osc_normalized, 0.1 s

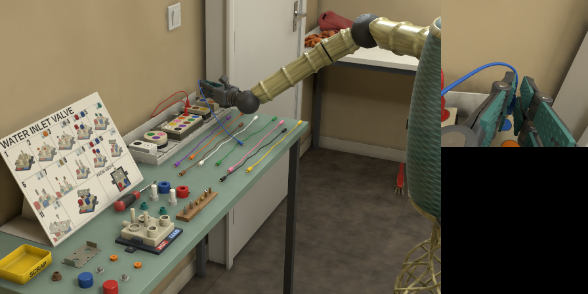R 1040 -512 100, 92 -38 -1, -38 -93 1, 10. Base. Camera -24 1583 906, 39 -82 -41, -90 -43 0

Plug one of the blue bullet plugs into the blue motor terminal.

[0.004, -0.002, -0.004, 0.006, -0.004, 0.000, 1.00, 0.000, 0.000, 0.000]
